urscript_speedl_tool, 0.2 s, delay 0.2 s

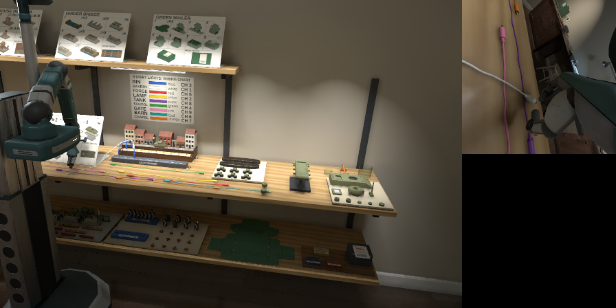R -876 790 1828, -27 95 -14, 49 1 -87, 12, tips 18 28 107, 18 66 107, 6 43 74. Base. Camera 822, 1 35 94, 100 -4 0

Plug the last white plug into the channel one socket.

speedl(in_tool([0.008, 0.050, 0.022, 0.01, -0.09, 0.00]), a=5)
rq_move(223)
set_thumb([0.000, 0.000, 0.000])
set_index([0.000, 0.000, 0.000])
set_middle([0.000, 0.000, 0.000])
set_base([0.000, 0.000, 0.00])
